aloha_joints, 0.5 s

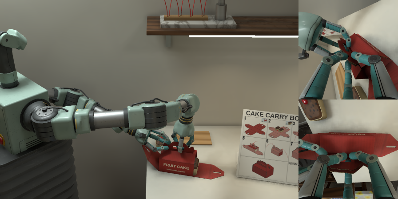R joints 97 45 -116 67 -96 86 -100, 579 -377 106, -3 10 -99, 3 -99 -10, 9, tips 0 -12 143, 11 5 143, -11 7 144. L joints 63 -8 -91 73 15 -33 130, 545 -324 119, 50 -79 -34, -82 -32 -47, 12, tips 0 17 146, 7 -5 146, -14 -8 146. Torso joints 437. Base. Camera -477 -1259 1102, 61 63 -48, 71 -70 0
[1.103, -0.142, -1.592, 1.274, 0.269, -0.577, 2.275, 0.09, 0.000, 0.017, 0.146, 0.007, -0.005, 0.146, -0.014, -0.008, 0.146, 1.686, 0.784, -2.021, 1.165, -1.675, 1.497, -1.738, 0.06, 0.000, -0.012, 0.143, 0.011, 0.005, 0.143, -0.011, 0.007, 0.144, 0.437, 0.000, 0.000, 0.000]

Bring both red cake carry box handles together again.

[1.099, -0.142, -1.592, 1.272, 0.264, -0.574, 2.274, 0.38, 0.000, 0.035, 0.147, 0.031, -0.018, 0.146, -0.031, -0.018, 0.146, 1.692, 0.788, -2.041, 1.179, -1.651, 1.468, -1.725, 0.00, 0.000, -0.005, 0.141, 0.000, 0.000, 0.137, 0.000, 0.000, 0.138, 0.439, 0.000, 0.000, 0.000]
